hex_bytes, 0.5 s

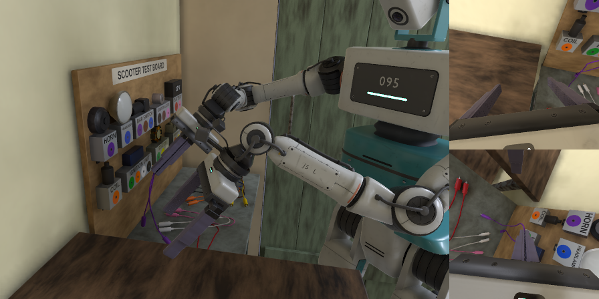R -165 340 813, -67 72 -19, -70 -70 -15, 1. L -98 380 598, -65 76 -4, -17 -10 98, 128. Base. Camera 1320, 1 33 95, 100 -3 0

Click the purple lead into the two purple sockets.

8842EE6C795584D866FFF800800800800800800000800800800
